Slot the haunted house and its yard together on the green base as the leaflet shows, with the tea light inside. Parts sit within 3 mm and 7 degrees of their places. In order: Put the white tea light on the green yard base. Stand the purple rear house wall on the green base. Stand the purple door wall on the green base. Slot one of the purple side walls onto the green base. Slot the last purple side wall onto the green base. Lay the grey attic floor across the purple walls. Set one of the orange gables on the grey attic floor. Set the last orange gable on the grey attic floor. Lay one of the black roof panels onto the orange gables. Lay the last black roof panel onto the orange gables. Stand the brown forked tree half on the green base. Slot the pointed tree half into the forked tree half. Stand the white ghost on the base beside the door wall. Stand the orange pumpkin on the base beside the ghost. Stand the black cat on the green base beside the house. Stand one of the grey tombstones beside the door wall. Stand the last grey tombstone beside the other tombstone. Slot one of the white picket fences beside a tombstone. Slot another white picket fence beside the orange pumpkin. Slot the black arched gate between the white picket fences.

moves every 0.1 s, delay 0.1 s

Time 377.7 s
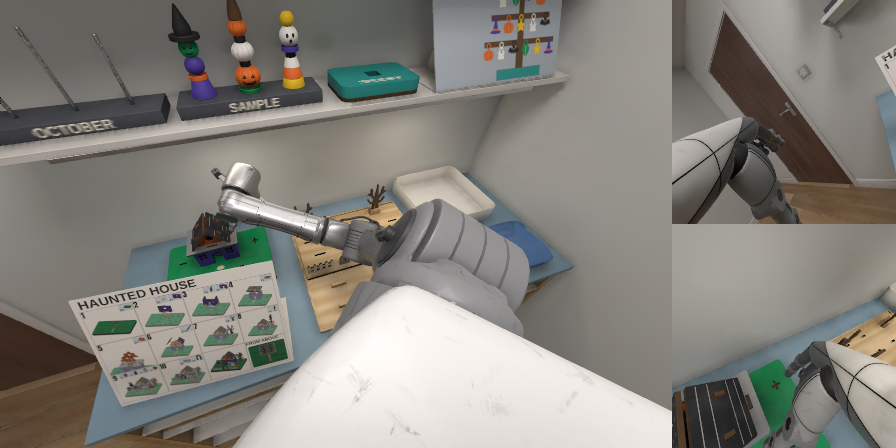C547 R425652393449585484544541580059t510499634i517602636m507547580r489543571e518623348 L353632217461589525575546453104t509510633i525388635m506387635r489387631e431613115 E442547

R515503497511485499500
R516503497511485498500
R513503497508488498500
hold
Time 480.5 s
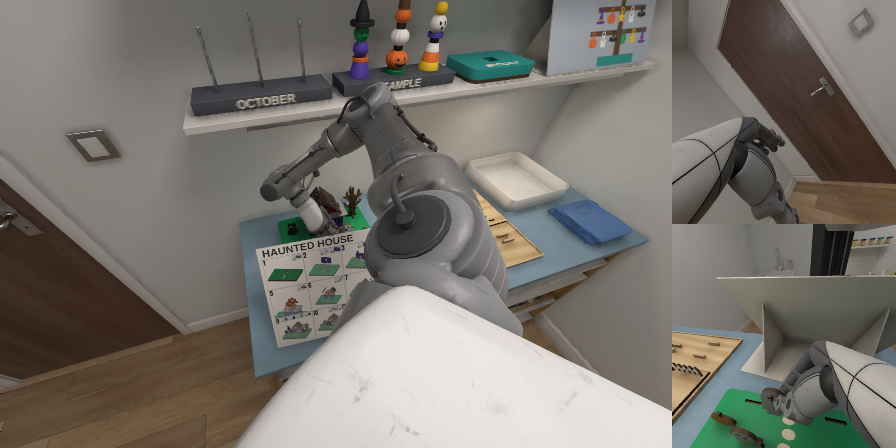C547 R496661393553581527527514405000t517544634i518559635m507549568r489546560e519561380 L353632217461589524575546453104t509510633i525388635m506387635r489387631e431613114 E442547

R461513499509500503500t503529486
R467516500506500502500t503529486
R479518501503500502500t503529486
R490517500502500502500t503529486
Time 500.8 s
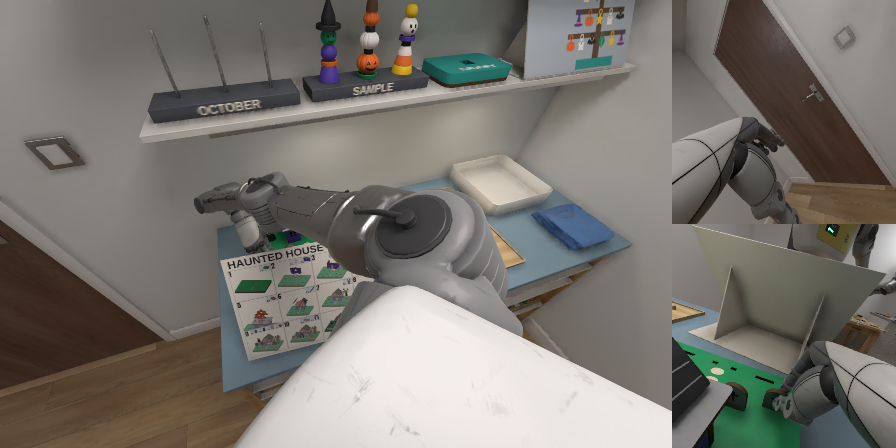C547 R445678380537593498526487404000t517543634i518559635m507549568r489546560e467592351 L353632217461589525575546453104t509510633i525388635m506387635r489387631e432613115 E442547

Rt504529486
Rt503523491i504476489
R502498499501500501500t501508497i501492497
R503497499t500499500i499500500
Ri499501500
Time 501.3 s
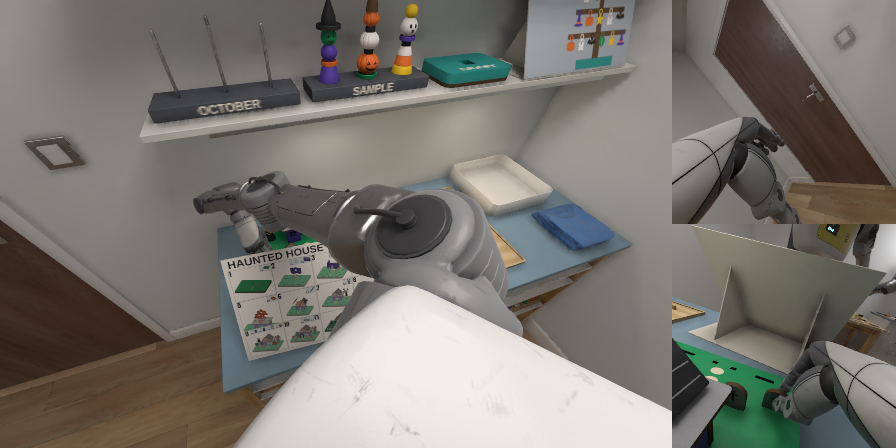C547 R445677380537593499527488404000t517542634i518559635m507549568r489546560e469591353 L353632217461589525575546453104t509510633i525388635m506387635r489387631e432613115 E442547

R503498498501500502500
R502498498t500500499i500501499
R502498499501500502500t500498499i500502499
R501497499501500502500t499493500i499507500m500499503r500499503
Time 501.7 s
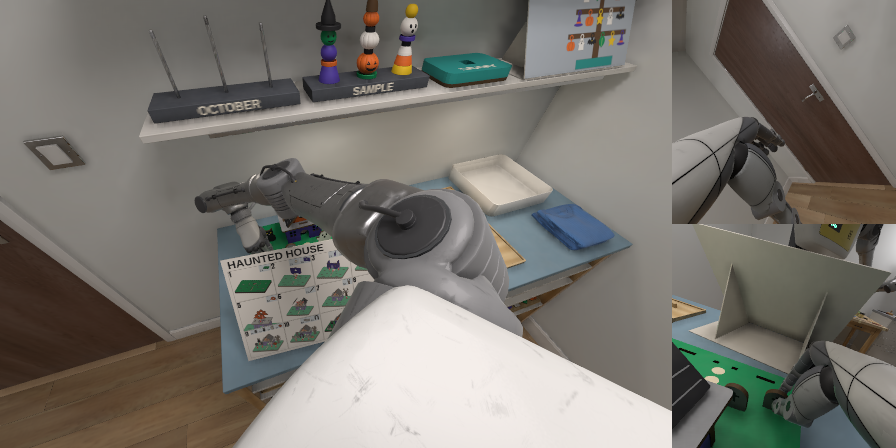C547 R445677380536593500527490404000t517540634i517561636m507549568r489546560e474588358 L353632217461589525575546453104t509510633i525388635m506387635r489387631e432613114 E442547

R502494498502500502500t499493500i499508500m500499504r500498506
R501486498t499495501i499505501m500499508r500497507
R502478499i500501500m500500505r500498507
R507478499500500501500m500501504
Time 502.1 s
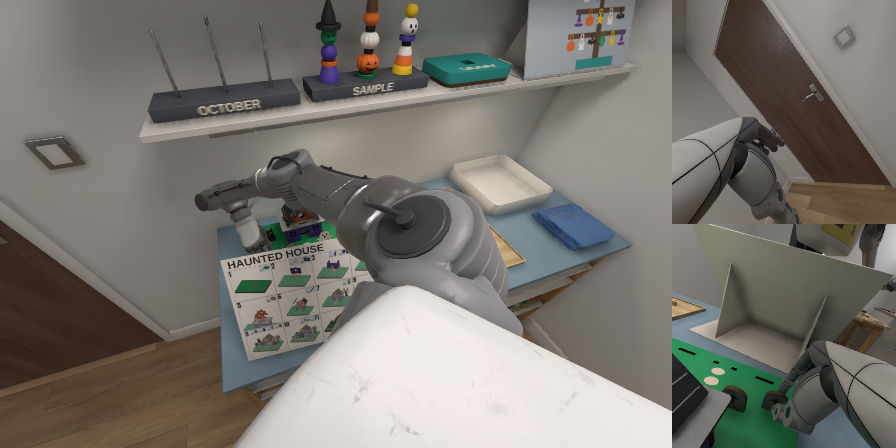C547 R445675380533594503528493404008t516534634i517568635m507548572r489544566e480585363 L353632217461589525575546453104t509510633i525388635m506387635r489387631e432613114 E442547

R515482497m500500502r500500503
R529489494499500501500m500500502
R542494493498500502500m500500502r500500501e545486520
R551498492498500503500m500500502e549485519
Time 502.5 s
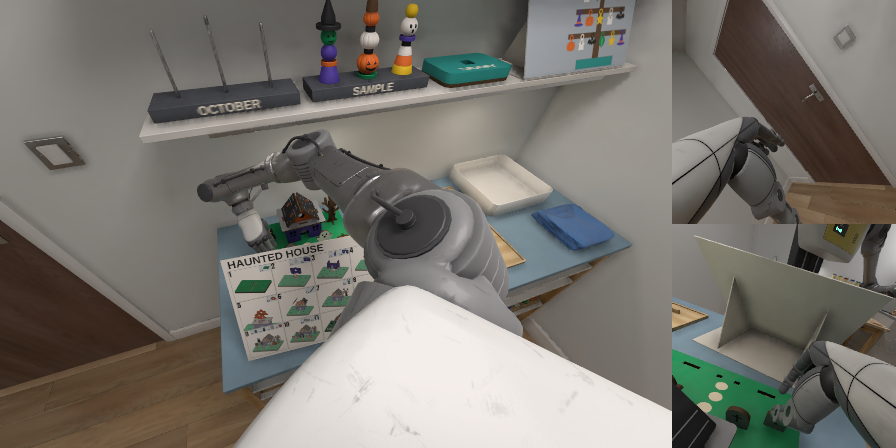C547 R451667378532595503528494404008t516533634i517568635m507548577r489543570e492578371 L353632217461589525575546453104t509510633i525388635m506387635r489387631e432613114 E442547

R554500492m500500502
R555502495498500502500
R555501498498500503500m500499501
R554499502498500503500m500499501
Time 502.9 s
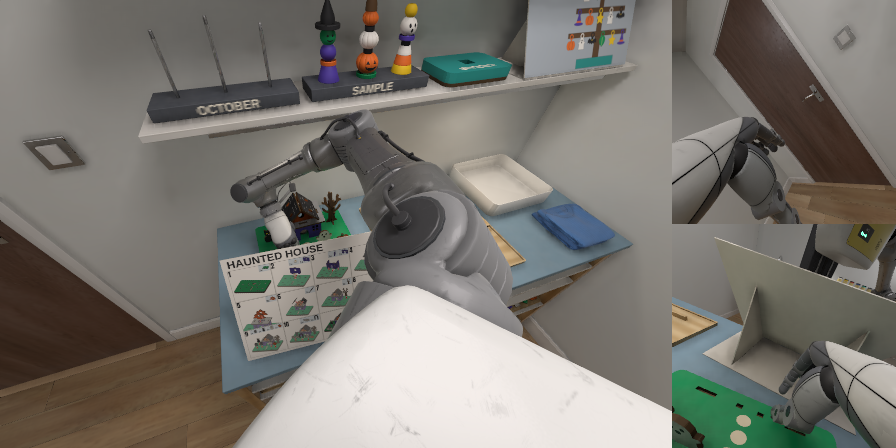C547 R472667376528596502529494405008t516533634i517568635m507548579r489543571e514571378 L353632217461589525575546453104t509510633i525388635m506387635r489387631e431613114 E442547

R554498505499500503500
R554497509499500503500e539481500
R553496511499500503500e534481499
R551495513499500503500
